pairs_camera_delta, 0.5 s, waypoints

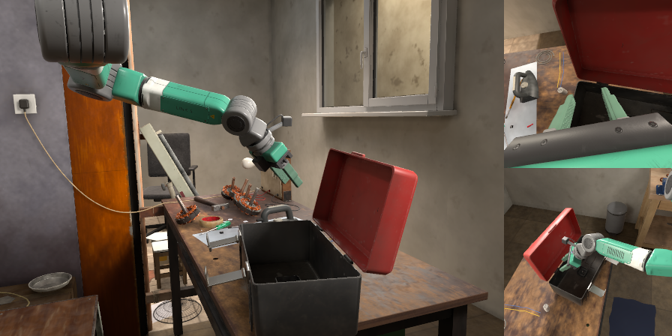R 100 31 1016, 58 70 42, 48 12 -87, 50. Base. Camera 429, -3 -99 -14

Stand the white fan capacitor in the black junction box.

position x=-22 y=+108 z=+159 rotation rx=+4.1 ry=+12.7 rz=-9.7 | base forward=+0 left=+0 turn_left=+0.0
